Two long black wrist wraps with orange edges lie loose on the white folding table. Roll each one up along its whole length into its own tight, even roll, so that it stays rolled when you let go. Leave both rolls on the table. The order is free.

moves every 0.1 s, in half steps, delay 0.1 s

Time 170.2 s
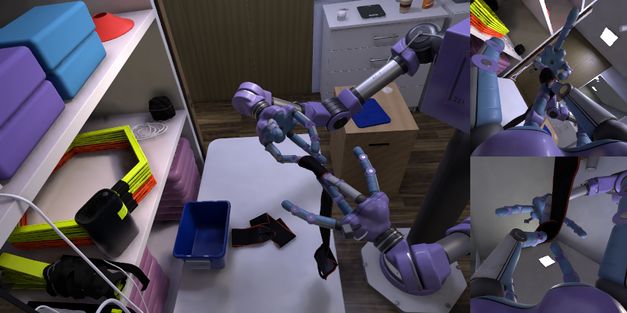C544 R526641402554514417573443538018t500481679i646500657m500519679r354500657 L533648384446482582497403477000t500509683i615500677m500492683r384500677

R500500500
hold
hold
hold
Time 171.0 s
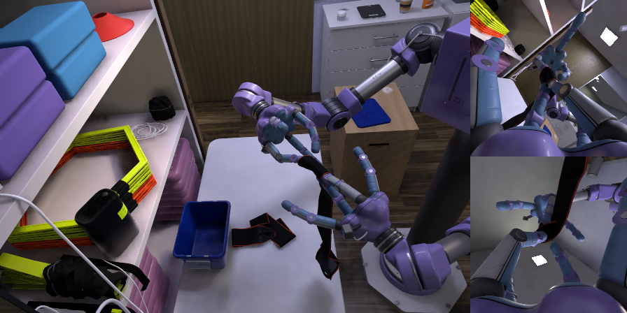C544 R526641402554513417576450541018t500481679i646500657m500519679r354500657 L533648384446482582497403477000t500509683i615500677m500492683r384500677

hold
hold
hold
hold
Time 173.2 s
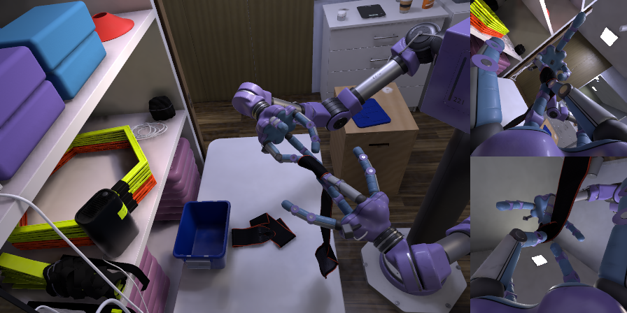C544 R526641402554513417576450541018t500481679i646500657m500519679r354500657 L533648385446482582497403477000t500509683i615500677m500492683r384500677

hold
hold
hold
hold
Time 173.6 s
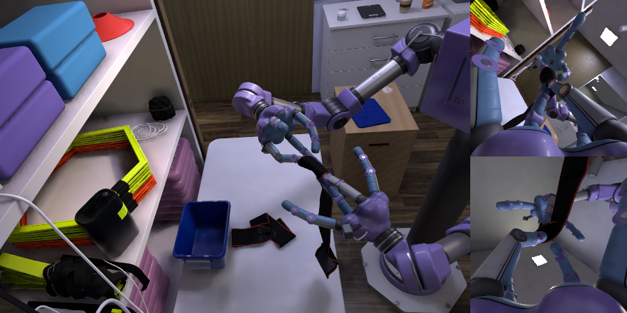C544 R526641402554513417576450541018t500481679i646500657m500519679r354500657 L533648385446482582497403477000t500509683i615500677m500492683r384500677

hold
hold
hold
hold
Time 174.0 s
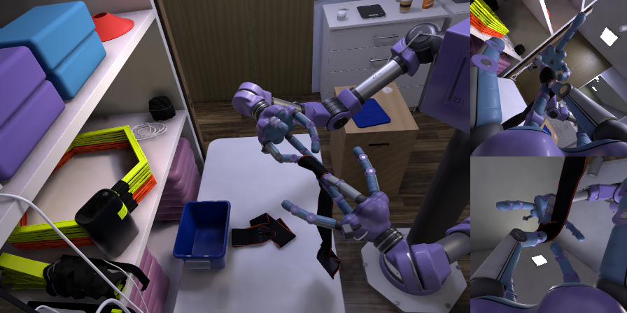C544 R526641402554513417576450541018t500481679i646500657m500519679r354500657 L533648385446482582497403477000t500509683i615500677m500492683r384500677

hold
hold
hold
hold
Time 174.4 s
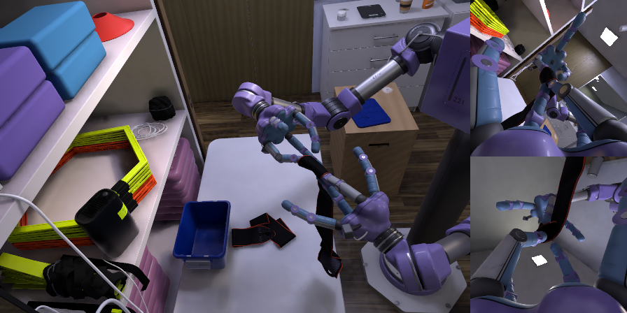C544 R526641402554513417576450541018t500481679i646500657m500519679r354500657 L533648385446482582497403477000t500509683i615500677m500492683r384500677

hold
hold
hold
hold
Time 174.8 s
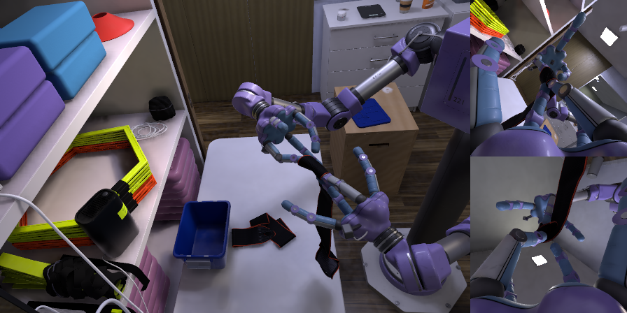C544 R526641402554513417576450541018t500481679i646500657m500519679r354500657 L533648385446482582497403477000t500509683i615500677m500492683r384500677

hold
hold
hold
hold
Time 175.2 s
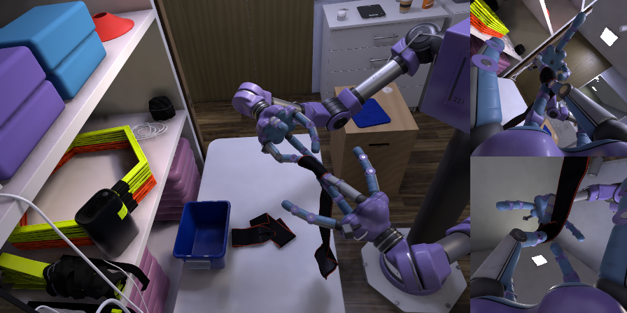C544 R526641402554513417576450541018t500481679i646500657m500519679r354500657 L533648385446482582497403477000t500509683i615500677m500492683r384500677

hold
hold
hold
hold
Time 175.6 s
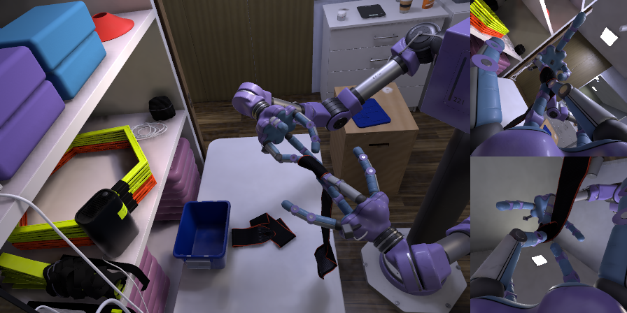C544 R526641402554513417576450541018t500481679i646500657m500519679r354500657 L533648385446482582497403477000t500509683i615500677m500492683r384500677

hold
hold
hold
hold
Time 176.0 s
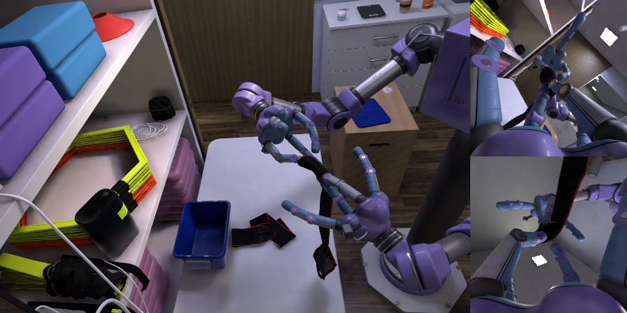C544 R526641402554513417576450541018t500481679i646500657m500519679r354500657 L533648385446482582497403477000t500509683i615500677m500492683r384500677

hold
hold
hold
hold
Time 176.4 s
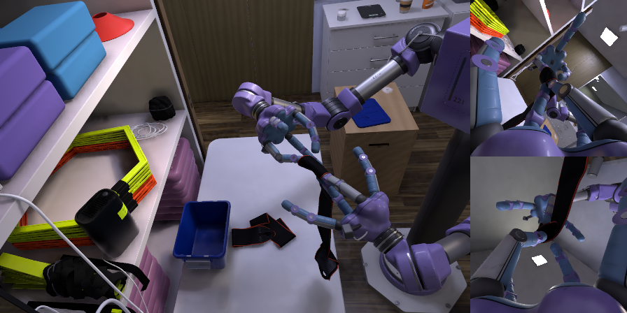C544 R526641402554513417576450541018t500481679i646500657m500519679r354500657 L533648385446482582497403477000t500509683i615500677m500492683r384500677

hold
hold
hold
hold
